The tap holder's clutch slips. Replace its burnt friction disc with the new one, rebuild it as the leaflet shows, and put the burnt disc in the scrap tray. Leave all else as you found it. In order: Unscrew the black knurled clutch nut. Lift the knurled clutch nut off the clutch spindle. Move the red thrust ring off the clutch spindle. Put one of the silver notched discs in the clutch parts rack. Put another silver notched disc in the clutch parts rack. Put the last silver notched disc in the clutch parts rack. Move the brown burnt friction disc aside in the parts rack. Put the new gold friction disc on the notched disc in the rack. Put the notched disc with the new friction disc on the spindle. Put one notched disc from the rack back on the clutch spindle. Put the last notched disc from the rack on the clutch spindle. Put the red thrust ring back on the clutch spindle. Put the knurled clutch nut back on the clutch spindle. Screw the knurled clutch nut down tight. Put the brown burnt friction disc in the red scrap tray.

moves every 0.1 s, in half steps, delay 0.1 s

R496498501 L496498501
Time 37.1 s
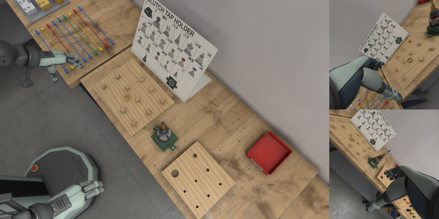C568 R441642246500600500579500561081t513490603i518589604m503590605r489590602e376562258 L411644347501600500421500438081t513510603i518411604m503411605r489410602e326568333

B501498501
B505492503
B509483506
B514474508
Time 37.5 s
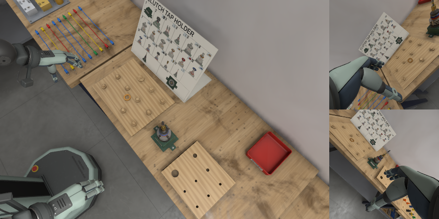C568 R442642247501600500579500562081t513490603i518589604m503590605r489590602e377562257 L411643347501600500422501438081t513510603i518411604m503411605r489410602e327568333

B519466511
B523459514
B526454516
B529449517
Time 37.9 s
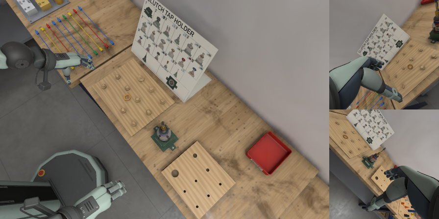C568 R459642245500600500576500565081t513490603i518589604m503590605r489590602e392562254 L425644344500600500424500435081t513510603i518411604m503411605r489410602e339568328

B532444519
B533441520
B535439521
B535439521
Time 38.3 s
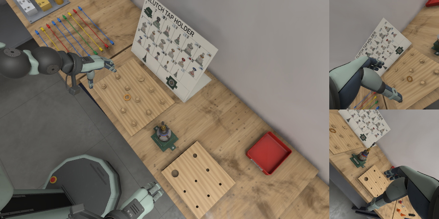C568 R485642244500600500573500569081t513490603i518589604m503590605r489590602e417562249 L446643341501600500428500431081t513510603i518411604m503411605r489410602e360568320

B535439521
B533442520
B531444519
B529449518
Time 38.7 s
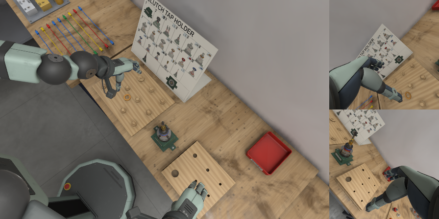C568 R514643244500600500568500573081t513490603i518589604m503590605r489590602e444562246 L468644339500600500432500426081t513510603i518411604m503411605r489410602e384568313

B526454516
B522460513
B518467511
L494498499 B514475509
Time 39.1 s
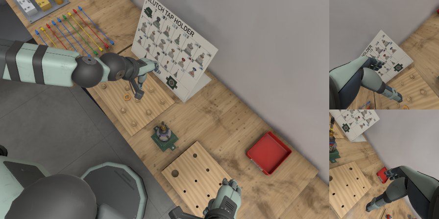C568 R534643246500600500565500576081t513490603i518589604m503590605r489590602e466562244 L485644338500600500436500424081t513510603i518411604m503411605r489410602e402568308

B509483506
B504492503
hold
hold
